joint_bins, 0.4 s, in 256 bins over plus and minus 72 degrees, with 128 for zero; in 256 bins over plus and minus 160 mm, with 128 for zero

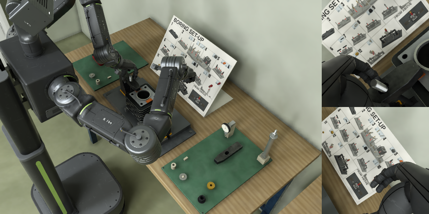R joints 106 81 -92 120 86 -66 21, 471 -306 259, 0 0 -100, 94 34 0, 44, tips 12 11 105, 20 68 106, 6 68 105, -8 34 55, -18 33 50. L joints 121 1 -120 124 68 -68 129, 388 -53 145, -3 -2 -100, -100 -1 3, 32, tips 12 -17 104, 20 -61 106, 6 -62 105, -8 -36 47, -18 -35 43. Torso joints 707. Base. Camera -137 -958 1162, 40 51 -76, 79 -61 0

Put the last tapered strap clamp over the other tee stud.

128 128 128 128 128 128 128 141 128 128 128 128 128 128 128 128 128 128 128 128 128 128 128 129 129 129 128 130 128 127 137 128 132 128 128 125 128 128 124 128 128 129 132 128 129 131 128 128 128 128
